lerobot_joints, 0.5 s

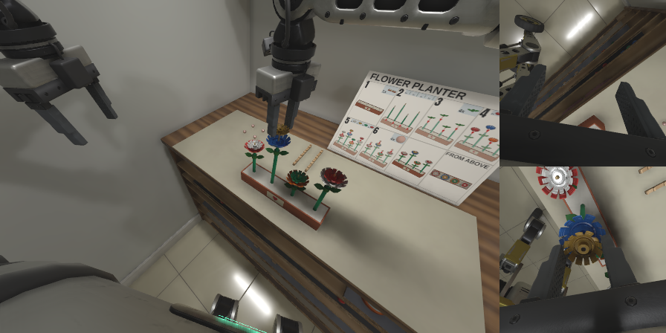R joints 112 5 -98 78 -67 89 21, 441 35 255, 0 0 -100, 76 -65 0, 40. L joints 101 86 -73 117 -76 115 -47, 312 390 281, 0 0 -100, 99 16 0, 78. Torso joints 436. Base. Camera 117 20 468, 65 17 -74, 26 -97 0
{"right_j1.pos": 112.3, "right_j2.pos": 5.2, "right_j3.pos": -98.2, "right_j4.pos": 77.5, "right_j5.pos": -67.2, "right_j6.pos": 89.2, "right_j7.pos": 21.0, "right_grip.pos": 36, "left_j1.pos": 101.4, "left_j2.pos": 86.5, "left_j3.pos": -72.6, "left_j4.pos": 116.9, "left_j5.pos": -75.5, "left_j6.pos": 115.0, "left_j7.pos": -47.3, "left_grip.pos": 71, "t1.pos": 436.0, "forward.pos": 0.0, "left.pos": 0.0, "turn_left.pos": 0.0}

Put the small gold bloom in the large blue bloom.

{"right_j1.pos": 111.8, "right_j2.pos": 5.4, "right_j3.pos": -98.5, "right_j4.pos": 78.2, "right_j5.pos": -67.7, "right_j6.pos": 88.6, "right_j7.pos": 21.2, "right_grip.pos": 32, "left_j1.pos": 101.4, "left_j2.pos": 86.5, "left_j3.pos": -72.6, "left_j4.pos": 116.9, "left_j5.pos": -75.5, "left_j6.pos": 115.0, "left_j7.pos": -47.3, "left_grip.pos": 71, "t1.pos": 436.0, "forward.pos": 0.0, "left.pos": 0.0, "turn_left.pos": 0.0}
